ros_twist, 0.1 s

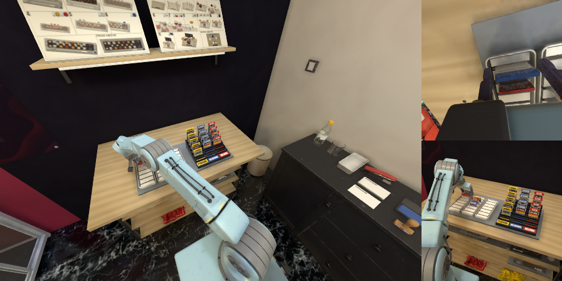R 754 296 65, 32 -1 -95, 0 -100 1, 72. Base. Camera 15 146 740, 67 -35 -65, -46 -89 0

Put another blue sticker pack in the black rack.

twist: {linear: {x: 0.000, y: -0.022, z: 0.004}, angular: {x: 0.00, y: 0.00, z: 0.00}}
gripper: {position: 0.056}
cmd_vel: {linear: {x: 0.000, y: 0.000}, angular: {z: 0.00}}
